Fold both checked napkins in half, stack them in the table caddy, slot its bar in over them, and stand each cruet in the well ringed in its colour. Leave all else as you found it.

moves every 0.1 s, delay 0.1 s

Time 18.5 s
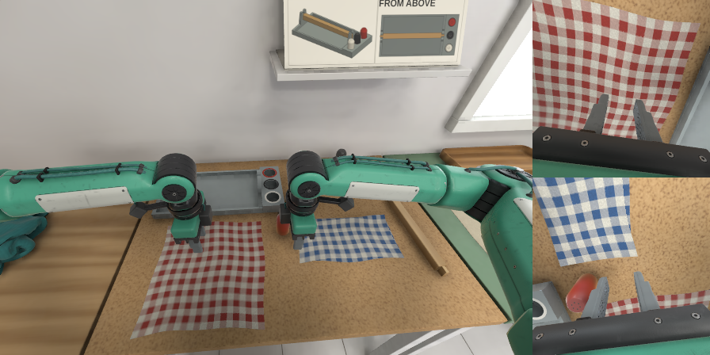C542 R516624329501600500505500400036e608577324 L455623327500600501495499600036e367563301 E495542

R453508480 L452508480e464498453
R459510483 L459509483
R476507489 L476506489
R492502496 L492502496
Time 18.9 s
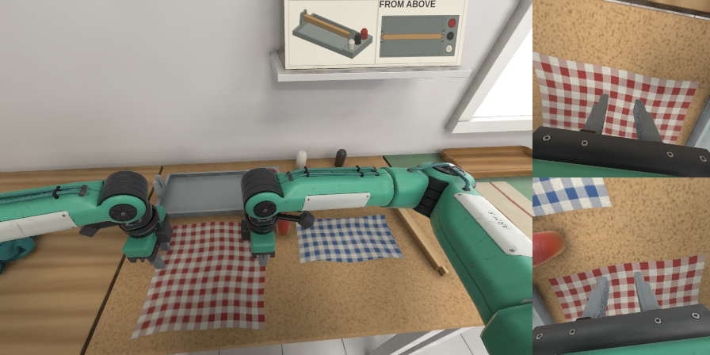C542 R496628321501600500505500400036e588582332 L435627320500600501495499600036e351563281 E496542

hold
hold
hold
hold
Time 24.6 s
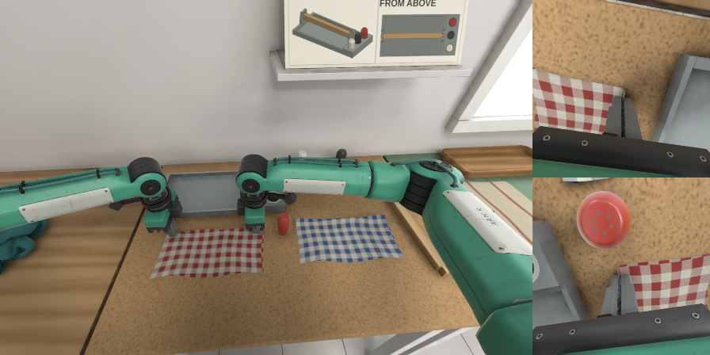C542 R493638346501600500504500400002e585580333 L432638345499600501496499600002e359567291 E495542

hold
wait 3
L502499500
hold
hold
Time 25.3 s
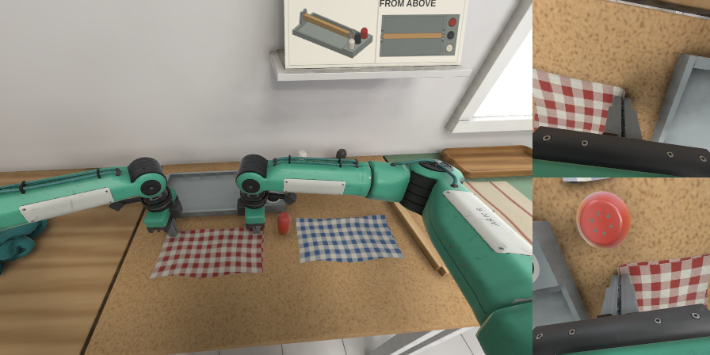C542 R493638346501600500504500400002e585580333 L432638345499600501496499600002e359567291 E495542

hold
R501499499500500500534 L500499499500500500534
hold
hold
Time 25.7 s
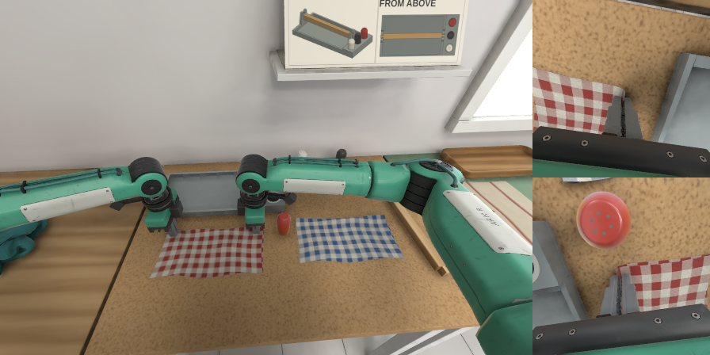C542 R493638346501600500504500400014e585580333 L433638345499600501496499600012e359567291 E495542

hold
R500493499 L501493499
R500482499 L501482499
R501468499 L501467499
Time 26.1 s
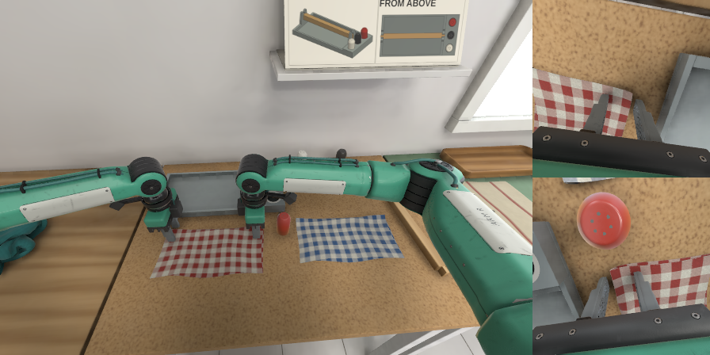C542 R493638346501600500504499400036e585580333 L433637345499600501496499600036e359567291 E495542

R502454500e501476504 L501454499
R508452500e505473503 L508452500
R519461501 L519461501
R534477503 L534476504
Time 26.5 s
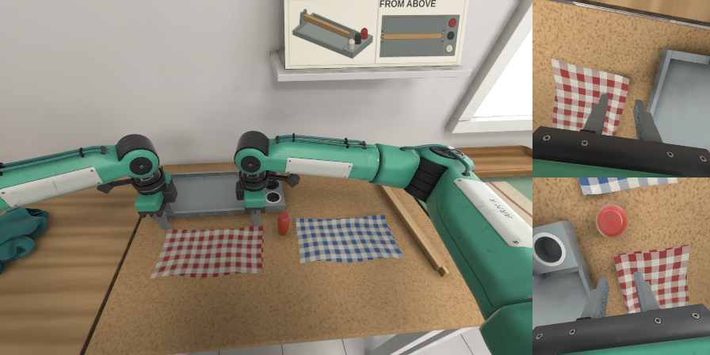C542 R494621347501600500504500400036e586571334 L434621345500600501495499600036e359560291 E495542

R547490506 L548489506e530494533
R555499507 L555498506e539496538
R557501507 L557501506e540499536
R557501506 L557501506e544503535
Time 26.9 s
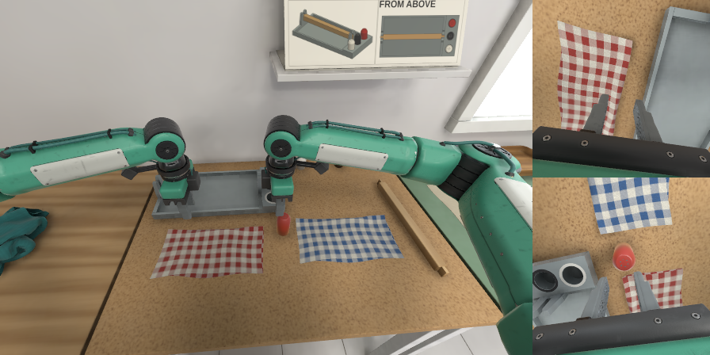C542 R511615349501600500504500400036e602568329 L451615348499600501496499600036e370557304 E496542

R556500506 L557500506e545503532
R556501506 L557501506e547501529
R556501506 L556501506e548503526
R556500506 L556501506e550502523
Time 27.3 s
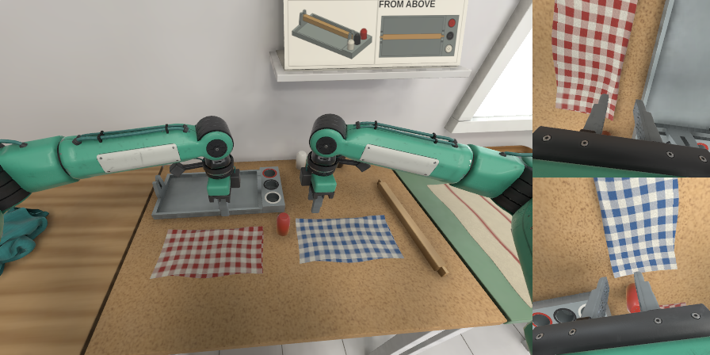C542 R535616352501600499504499400036e621567317 L475615351499600500495499600036e389558317 E495542

R556500506 L556501506e551502520
R556501507 L556500506e552502517
R555501507 L555500506e553503514
R555501506 L555501506e554502511
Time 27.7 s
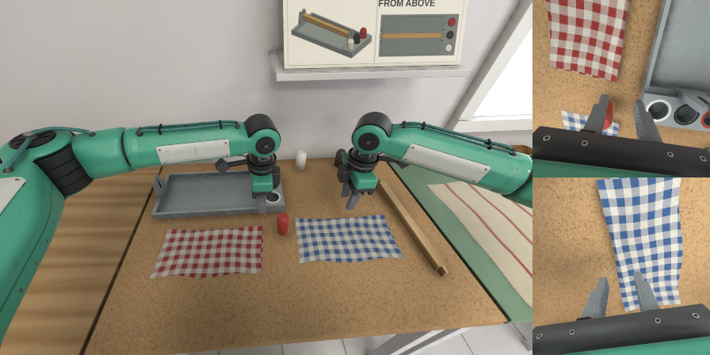C542 R559617355501600499504499400036e636566303 L499616354499600500495500600036e411558326 E495542

R554501506 L554502506
R547507505 L546508504
R533518503 L533518503
R517524502 L517525502
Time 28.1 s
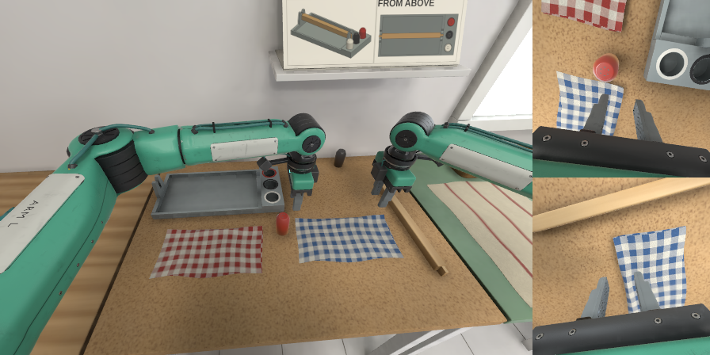C542 R581619358500600499504499400036e646565290 L522618356499600500495500600036e433559329 E496542

R506524501 L506525501
R500517500 L500517500
L499507499
R499500499
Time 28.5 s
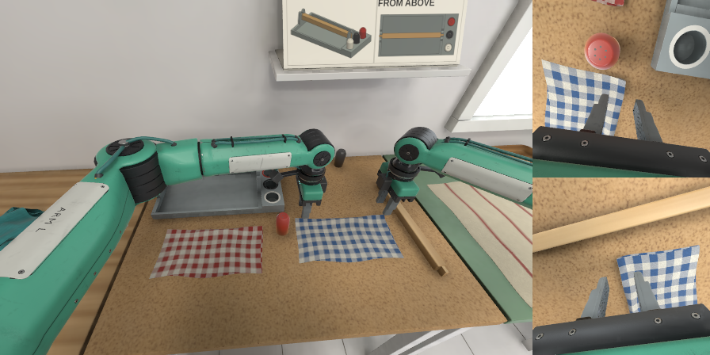C542 R586628358501600499504499400036e647568288 L527627357499600501496499600036e439565329 E496542

hold
hold
R499499499
hold
R498499499 L497499499
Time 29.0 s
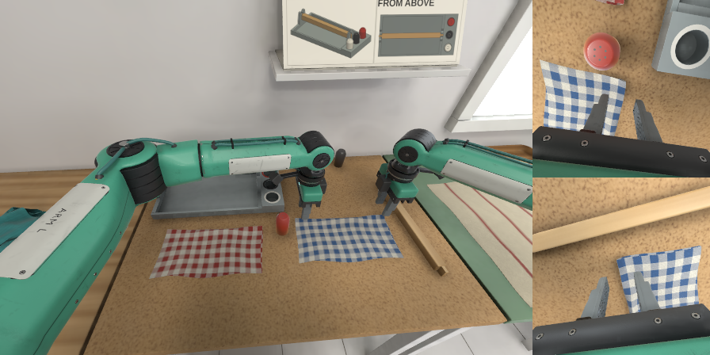C542 R586629358501600499504499400036e647568288 L527628357499600501496499600036e438565329 E495542

hold
hold
hold
R499509499 L500509499
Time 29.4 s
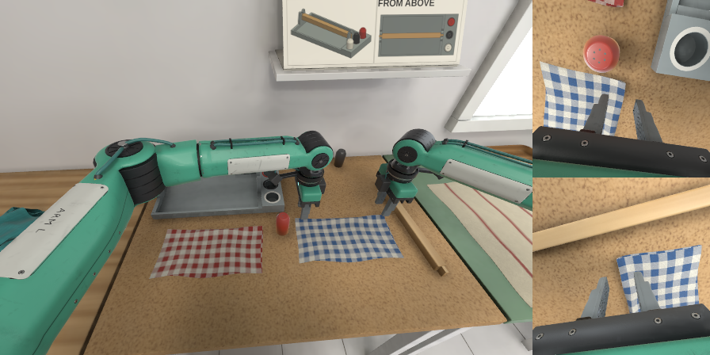C542 R586629358501600499504499400036e647568288 L526628357499600501496499600036e438565329 E496542

R499519499 L500520500e504510499
R499524499500499500500 L500524500e505511499
R499521499 L500521500e504510499
R499514498e499503501 L499514498
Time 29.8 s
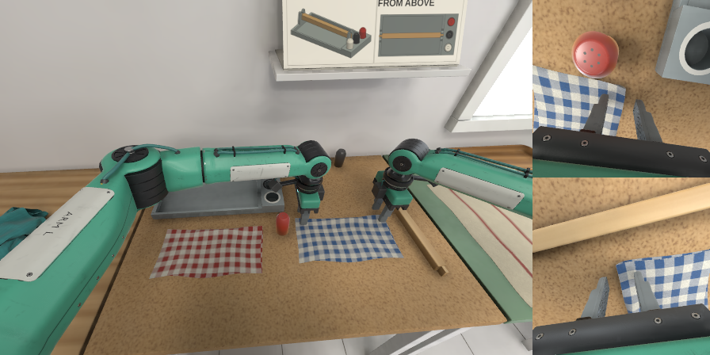C542 R586637358501600499505499400036e646570288 L526636357499600501496499600036e439568329 E495542

R499507498e499498502 L499507498
R499501496e500499500 L499502496
R500501494 L499501494
R500501493 L500501493
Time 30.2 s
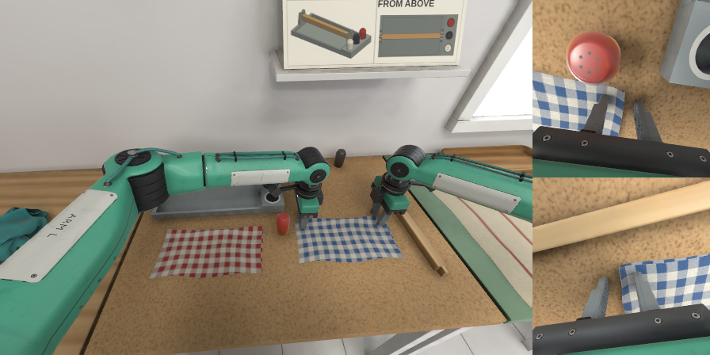C542 R586640358501600499505499400036e647571288 L526639357499600501496499600036e439570329 E496542

R500500494 L500500493
R500499495 L499499495
R499497497 L499497497
hold
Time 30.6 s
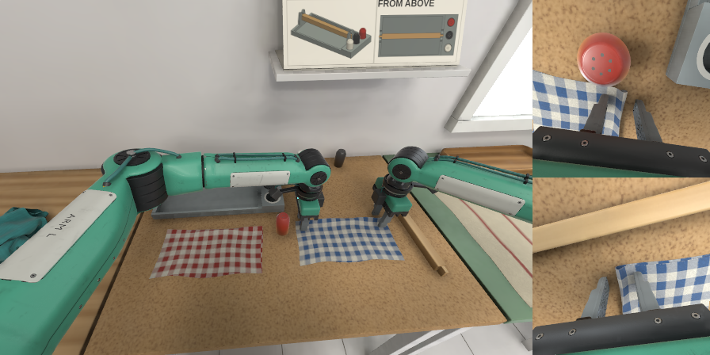C542 R586639356501600499505499400036e647571287 L526639355499600501496499600036e439570328 E495542

hold
hold
R499498499500500500492 L499498499500500499492
hold
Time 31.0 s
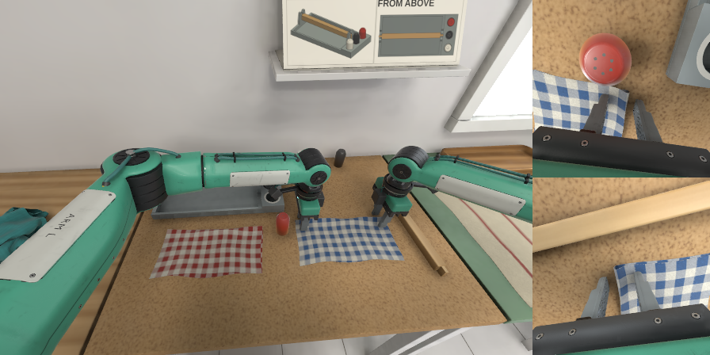C542 R586639356501600499505499400034e647570287 L526638354499600501496499600036e438570328 E495542

R500499499500500500492
L499499499500500500492
R500499499500500500492
L500499499500500500492
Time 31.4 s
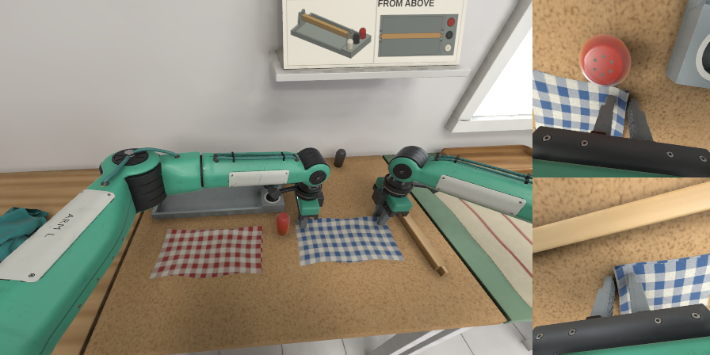C542 R586639356501600499505499400012e647570287 L526638355500600501496499600020e438570328 E495542

R499498500500500500495
L499499499500500500495
R499499499501500500497
L499499499500500500497
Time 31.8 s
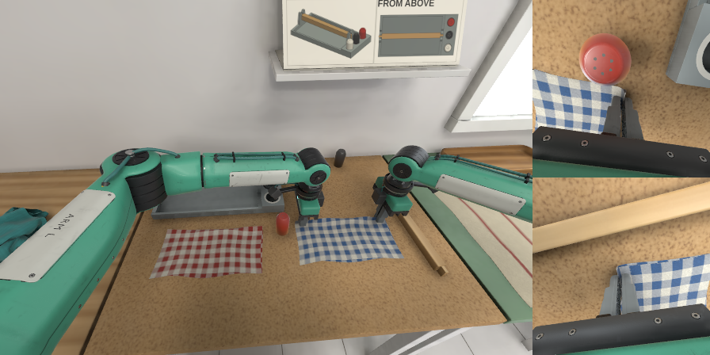C542 R586639356500600499505499400002e647570287 L526638355500600500496500600004e438570328 E495542

hold
hold
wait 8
R499490499 L499491499
R499479499 L499480499
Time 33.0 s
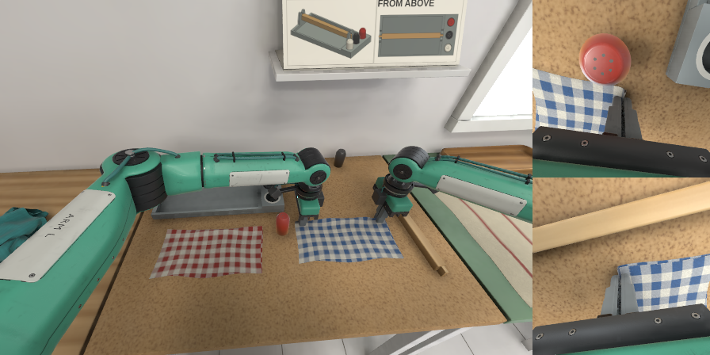C542 R586639356500600500505500400002e647570287 L526638354500600500496500600002e438570328 E495542

R499467499 L499467499
R499459499 L499459499
R499454499 L499455499
R500454499 L499454499
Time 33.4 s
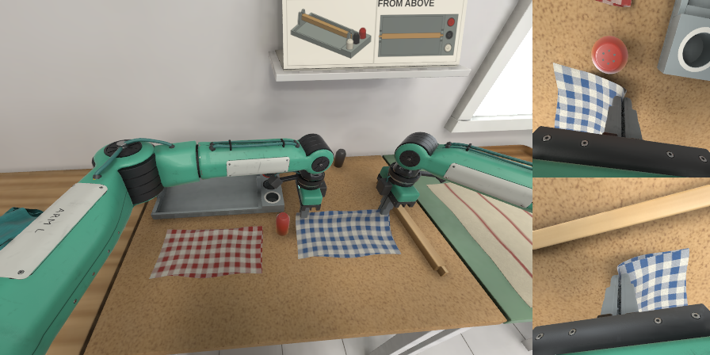C542 R586627356500600500505500400002e648567286 L526626355500600501496499600002e437564329 E495542

R500455499e500486503 L499454499e503474501
R499454499 L499454499
R499454499 L499455499
R498455499 L498456499
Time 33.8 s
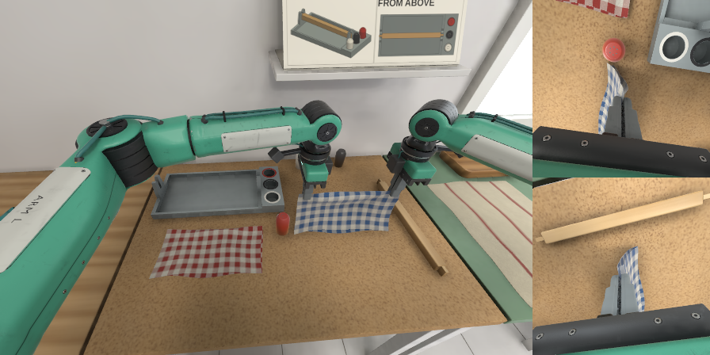C542 R586608356500600500505500400002e648561287 L526607355500600501495499600002e437553329 E495542

R494458499 L495458499501500500500
R489463498 L489463498e495479498
R480470498501500500500 L480470498502500500500
R471476498503500500500 L471477498502500500500
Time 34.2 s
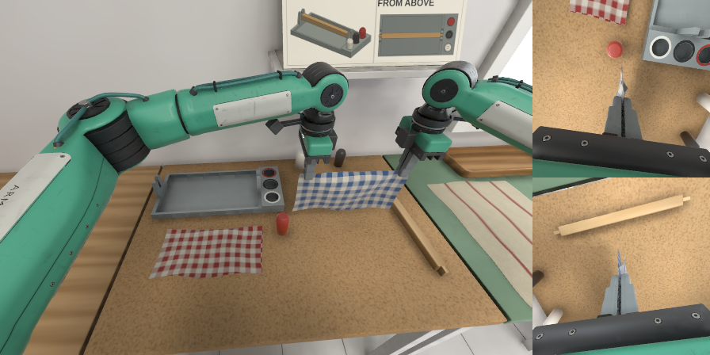C542 R584590356500600500505500400002e646557290 L524590354500600501495499600002e435545328 E495542

R461485498503500500500 L461485497503499500500
R453491498504500500500e481492525 L453491497504499500500
R448496497504499500500 L448496497504500501500e452498491
R445497497504499500500 L445498496504500501500e450498488
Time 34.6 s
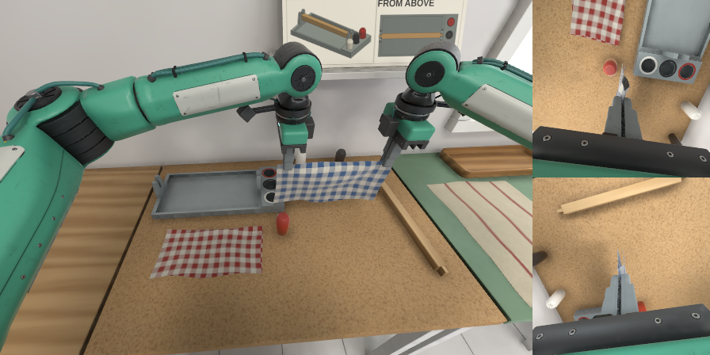C542 R569583356500600504505504400002e640554299 L509582354500600506494494600002e420541326 E495542

R445498497504499501500 L445498496504499501500e449499485
R445499497505500501500 L445499496504499500500
R445499497505500501500 L445499496504500500500
R444499497505499501500 L444499496504500501500
